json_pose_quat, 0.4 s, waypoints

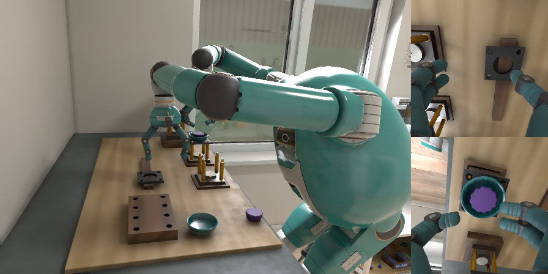R 391 -193 146, 0 0 -100, 93 36 0, 48, tips 0 -33 130, 12 32 131, -12 32 130. L 511 -1 105, -4 1 -100, 100 6 -4, 87, tips 0 52 146, 12 -51 147, -12 -52 147. Base. Camera 527 839 407, -15 -95 -28, -99 14 5
{"right": {"position": [0.391, -0.193, 0.146], "rotation": [0.001, -0.567, -0.824, -0.001], "gripper": 0.048, "thumb": [0.000, -0.033, 0.130], "index": [0.012, 0.032, 0.131], "middle": [-0.012, 0.032, 0.130]}, "left": {"position": [0.511, -0.001, 0.105], "rotation": [0.020, -0.684, -0.729, 0.011], "gripper": 0.087, "thumb": [0.000, 0.052, 0.146], "index": [0.012, -0.051, 0.147], "middle": [-0.012, -0.052, 0.147]}, "base": [0.000, 0.000, 0.000]}

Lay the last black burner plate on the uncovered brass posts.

{"right": {"thumb": [0.000, -0.032, 0.130], "middle": [-0.012, 0.031, 0.130]}, "left": {"position": [0.558, -0.009, 0.063], "rotation": [0.003, -0.673, -0.740, 0.002]}}
